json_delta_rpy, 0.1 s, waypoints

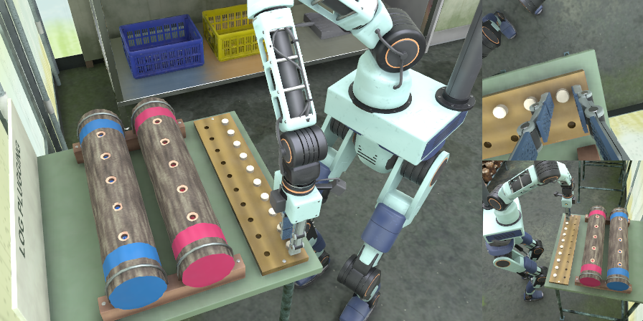R 405 66 44, 0 0 -100, 40 91 0, 32. Base. Camera 893 420 887, -49 -51 -71, -72 69 0

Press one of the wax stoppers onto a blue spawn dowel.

{"arm": {"position": {"x": 0.0, "y": 0.5, "z": -2.7}, "rotation": {"roll": 0.0, "pitch": -0.2, "yaw": 0.4}}}
